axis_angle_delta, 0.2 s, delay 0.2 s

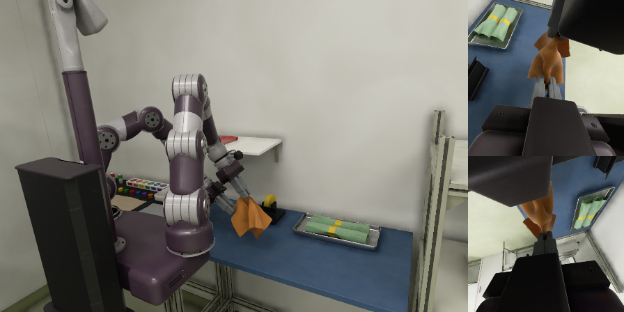R 384 -180 1048, 9 -53 -84, 99 0 11, 5. L 385 -119 973, 1 -82 -58, -100 -1 0, 10. Base. Camera -502 -695 1480, 82 51 -27, 51 -86 -6

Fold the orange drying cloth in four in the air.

right position: 0.0 0.1 3.3; gripper: 0.0
left position: 0.0 0.0 3.4; gripper: 0.5
base: 0.0 0.0 0.0
